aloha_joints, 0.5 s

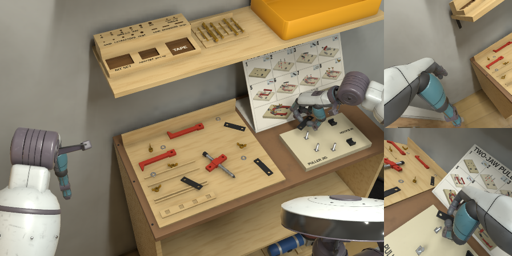R joints 123 75 -78 115 82 -62 21, 717 -344 76, 2 3 -100, 93 37 3, 6, tips 24 38 134, 27 73 136, 9 56 79. L joints 143 80 -68 106 87 -93 26, 643 495 317, 0 0 -100, -100 0 0, 119, tips 22 14 152, 30 -130 154, 6 -130 154. Torso joints 282. Base. Camera -136 444 1195, 64 -26 -72, -40 -92 -2
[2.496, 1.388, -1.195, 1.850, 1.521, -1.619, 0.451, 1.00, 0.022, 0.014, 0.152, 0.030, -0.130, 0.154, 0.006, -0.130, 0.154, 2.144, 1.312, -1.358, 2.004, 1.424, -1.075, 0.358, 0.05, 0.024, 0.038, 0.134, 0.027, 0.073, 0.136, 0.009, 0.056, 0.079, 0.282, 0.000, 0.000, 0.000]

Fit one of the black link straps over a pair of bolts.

[2.496, 1.388, -1.194, 1.851, 1.521, -1.621, 0.451, 1.00, 0.022, 0.014, 0.152, 0.030, -0.130, 0.154, 0.006, -0.130, 0.154, 2.115, 1.364, -1.355, 2.007, 1.435, -1.056, 0.327, 0.00, 0.026, 0.050, 0.129, 0.029, 0.062, 0.130, 0.009, 0.056, 0.080, 0.282, 0.000, 0.000, 0.000]
